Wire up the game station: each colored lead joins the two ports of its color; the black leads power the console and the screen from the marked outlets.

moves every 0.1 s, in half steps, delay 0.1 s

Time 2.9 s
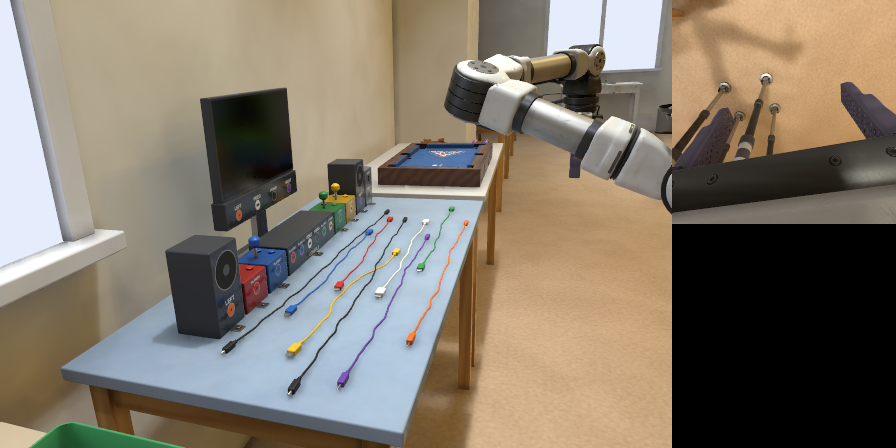C517 R629566536501600500542500591110e559516480

hold
B500499500
B501497500
B503493501
B505489501
B506485502
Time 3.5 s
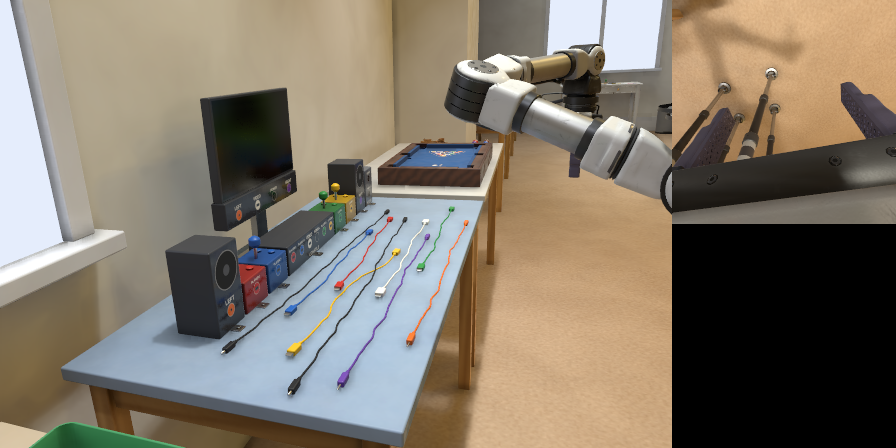C517 R629566537501600500542500591110e559516481

B507482502
B508479502
B510475503
B511472503
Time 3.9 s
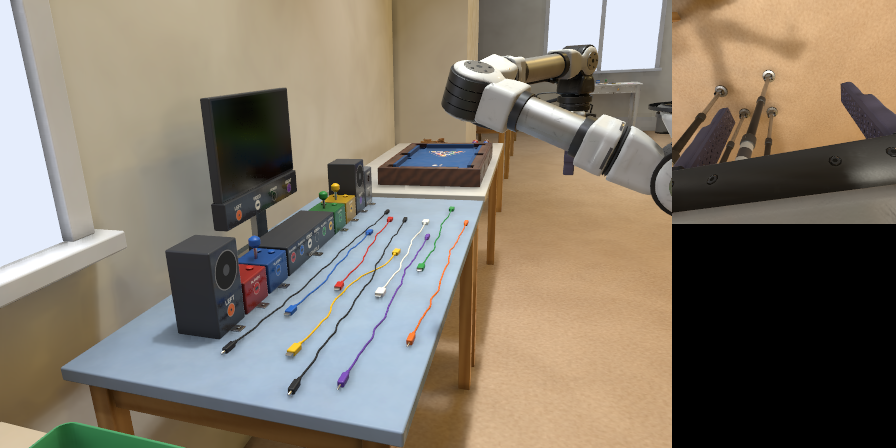C517 R628566545501600500541500591110e559516488

B512469503
B513467503
B514465504
B515462505
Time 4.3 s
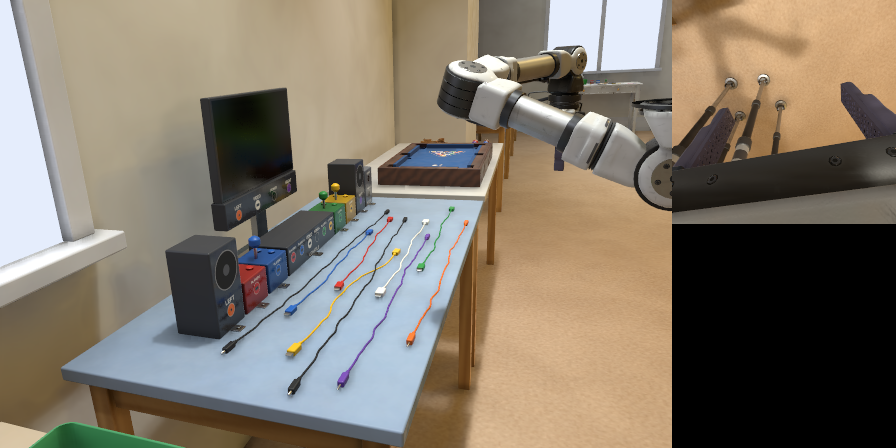C517 R628566558501600500541500591110e559516500

B516460505
B517458505
B517457504
B518455505
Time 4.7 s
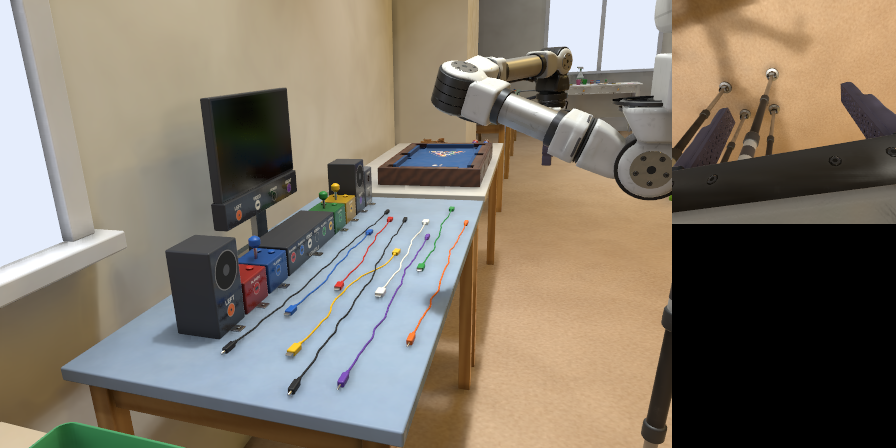C517 R627566575501600500539500592110e559516516

B518454505
B519453505
B519453505
B519453505
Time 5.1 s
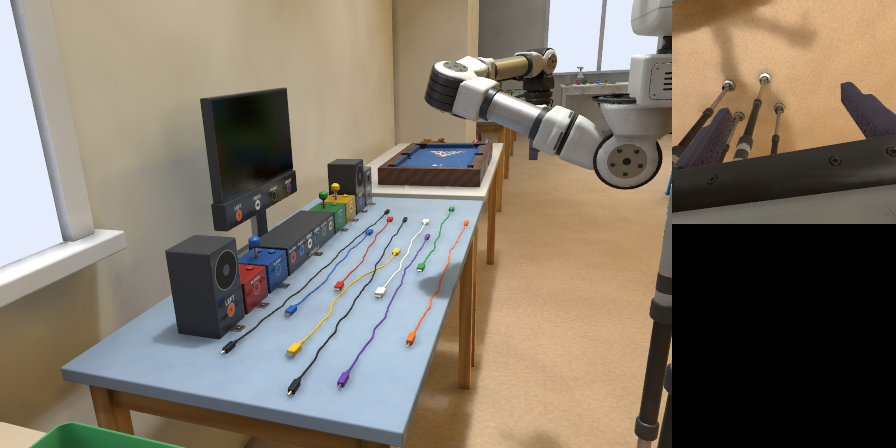C517 R626566594501600500538500593110e558516535

B518453505
B518453505
B518454505
B518455505
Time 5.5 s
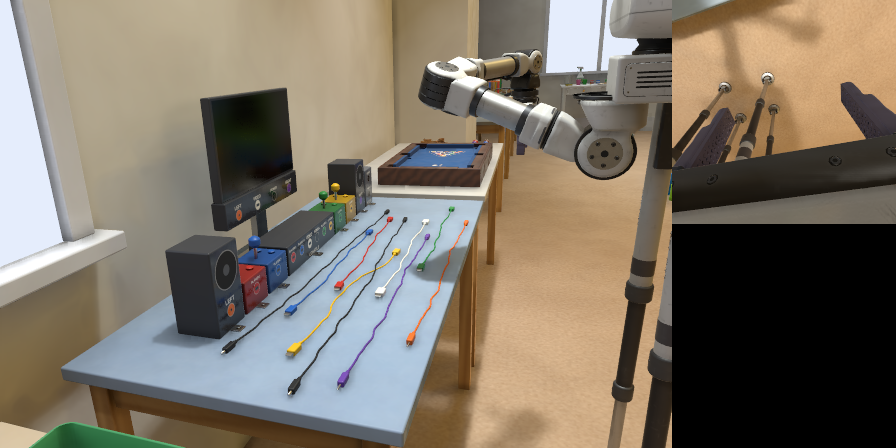C517 R624566614501600500537500593110e558516554

B518457505
B517458505
B516460504
B515462504
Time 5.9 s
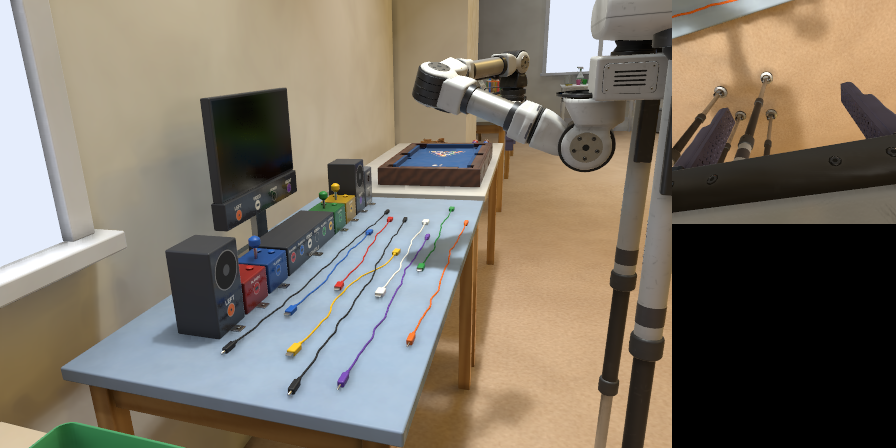C517 R622566633501600500535500594110e557516572

B514464504
B513466504
B512469503
B511472503
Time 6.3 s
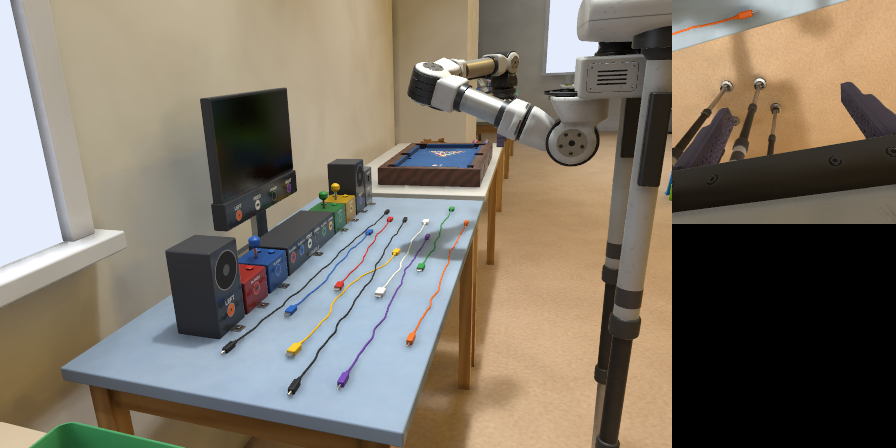C517 R620566649501600500534500594110e556516586

B510475503
B509479503
B507482502
B506485501
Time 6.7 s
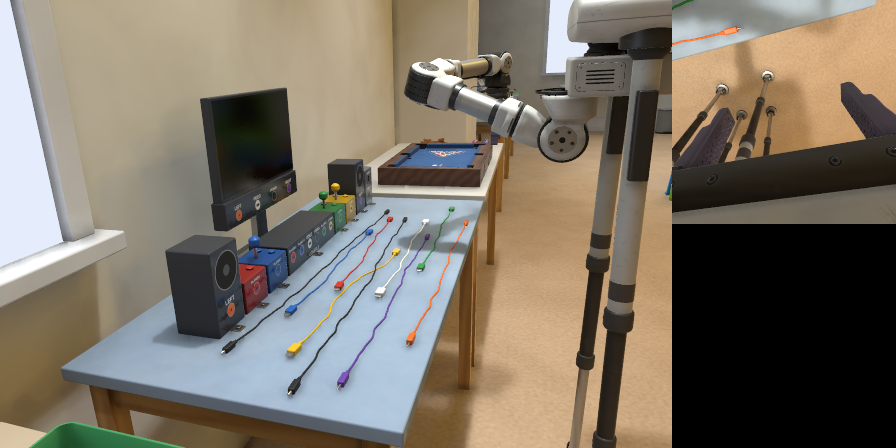C517 R619566660501600500533500594110e555516597

B504489501
B503493501
B501496501
hold
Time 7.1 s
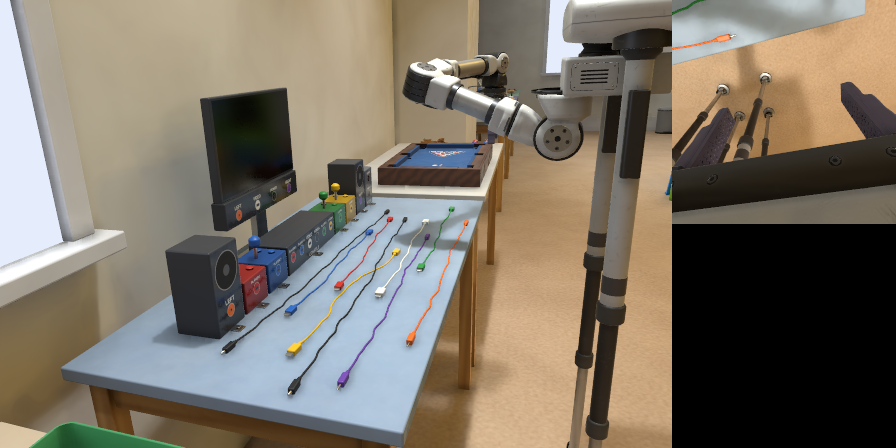C517 R618566665501600500533500594110e555516602

hold
hold
hold
hold
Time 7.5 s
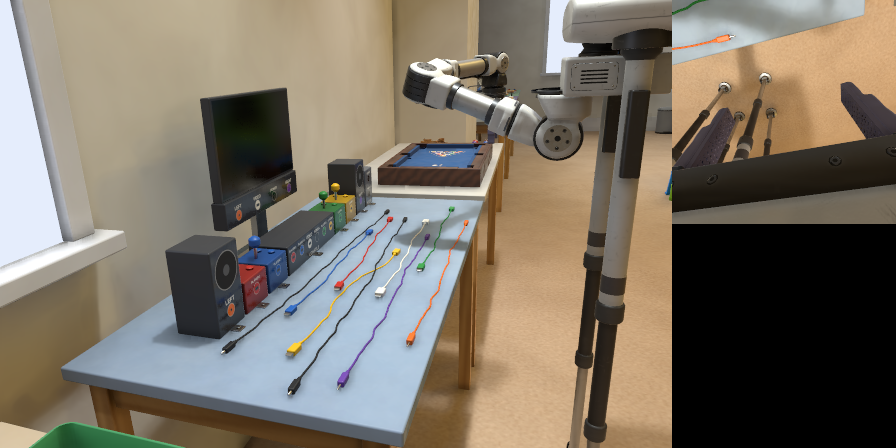C517 R618566665501600500533500594110e555516602

hold
R503500499499500497500
R508502498499498495500
R519504495497496489500e498500496
R528504492494494482500e499496495
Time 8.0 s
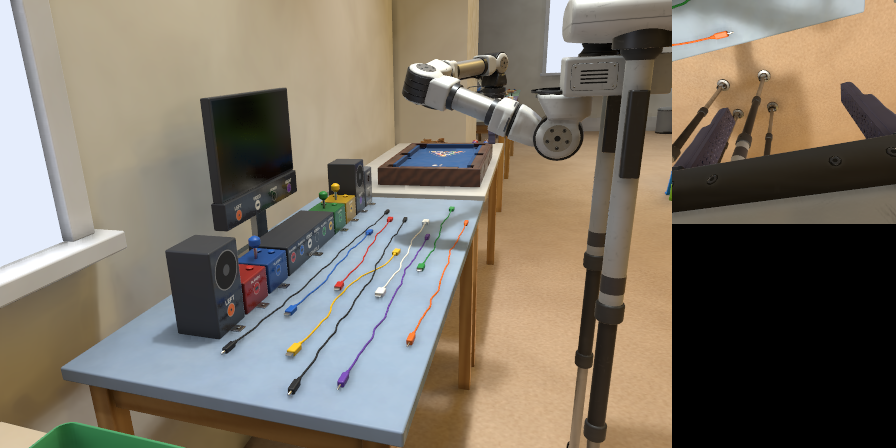C517 R620567665503600499532499595110e554517602

R537504492494490475500e495500492
R547502491491486469500e494504491
R555498491489484463500e493504489
R562490491488480458500e491506488
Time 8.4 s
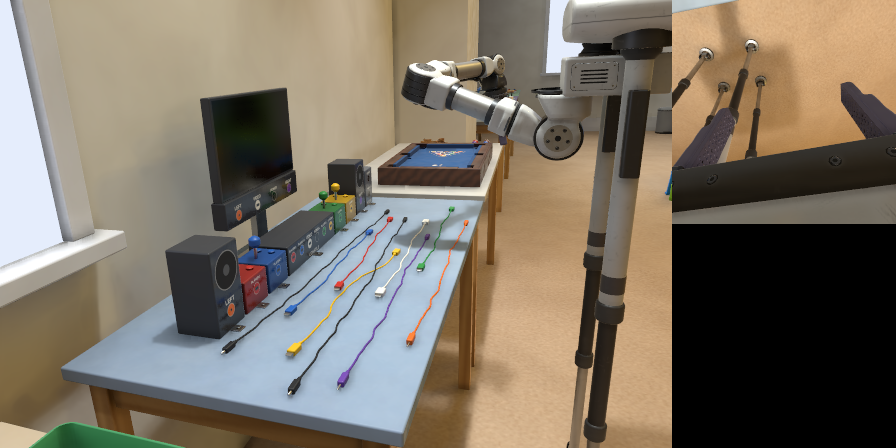C517 R628567663522597495525499597110e554517601

R567480494487474452500e489506484
R570470500483470447500e489506484
R571458510480464444500e490506485
R565446523478458440500e489508484
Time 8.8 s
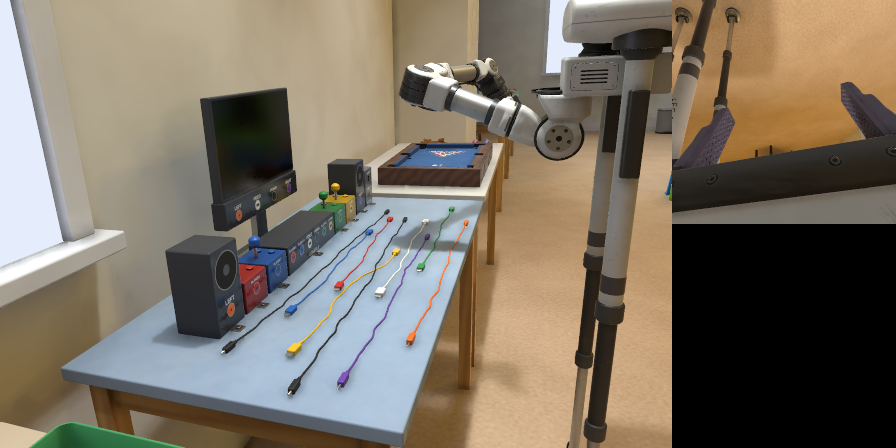C517 R642562662555583493506505600110e552517598

R555434536474450438500e486510480
R542426551471444436500e487510478
R524422568468440434500e487508476
R500420584463434433500e487510476
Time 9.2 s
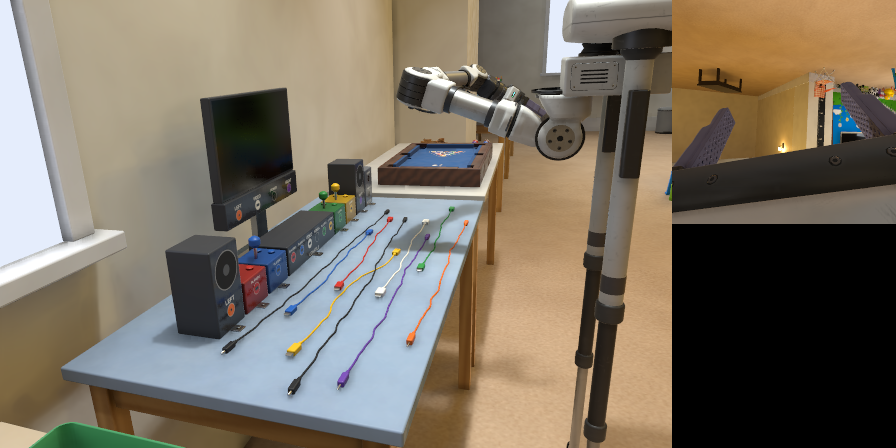C517 R652549671586551506477527593110e550519595

R472426600459430433500e487510476
R444438611456426434500e487512476
R414458619452422436500e486512473
R386482618447418437500e486514473
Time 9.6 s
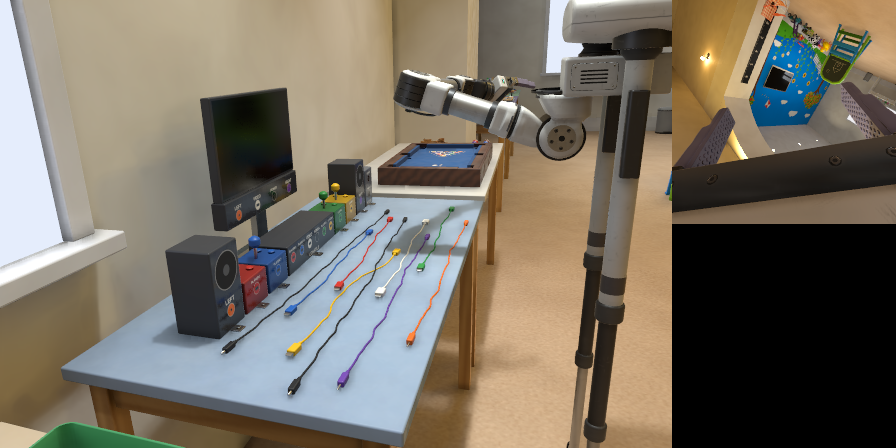C517 R645534692589516542459567561110e548520590

R364508609443418440500e488512474
R347536594439418442500e489510472
R339562573439420447500e489510472
R338582547438422448500e490510473
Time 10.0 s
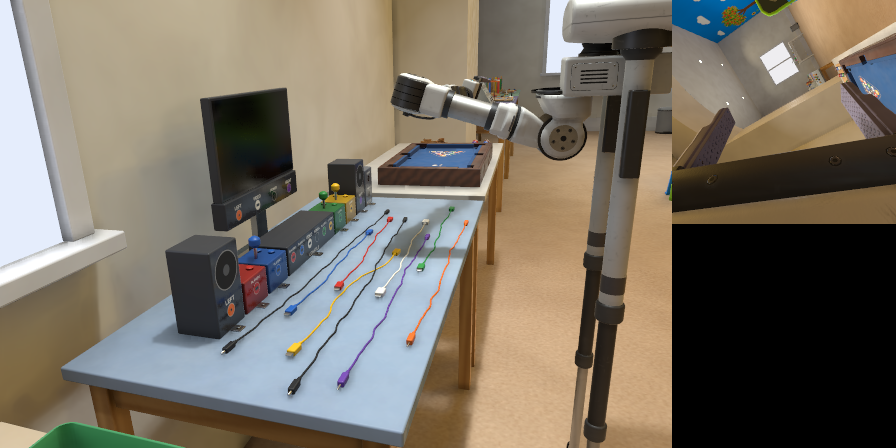C517 R617538713557511581475597505110e545522585

R343598520437426453500e490508473
R353608493435430456500e492508472
R364612467436434459500e493504470
R373610444438438460500e492508467
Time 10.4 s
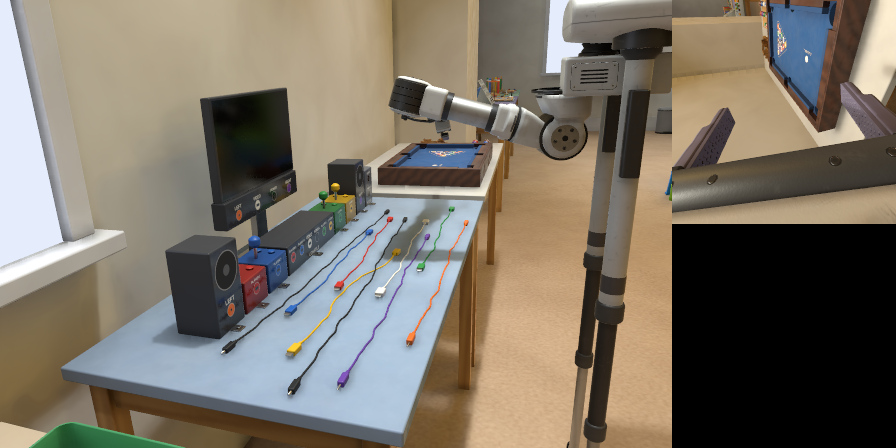C517 R585559715519538590518589459110e543523579

R377602425443442463500e492506460
R384594414446448465500e492506455
R392580404451452466500
R406566401455458466500
